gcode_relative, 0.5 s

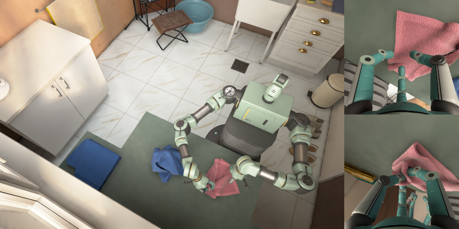R 589 -92 854, 0 57 -82, -100 0 0, 14, tips 0 5 143, 15 11 144, -16 13 145. L 450 17 873, 0 0 -100, 98 -22 0, 41, tips 0 29 147, 25 -14 146, -25 -14 147. Base. Camera 903 -171 2183, -44 -23 -87, -47 88 0

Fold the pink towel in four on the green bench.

T1 G91 G1 X0.8 Y-6.0 Z-2.2 A6.4 B-0.1 C0.0 S20.8
T2 G91 G1 X23.8 Y26.7 Z-14.0 A0.0 B-0.1 C-11.4 S43.6
T2 M100 (thumb) 0.0 1.1 0.0
T2 M100 (index) 1.2 -0.3 0.1
T2 M100 (middle) -0.9 -1.1 0.1
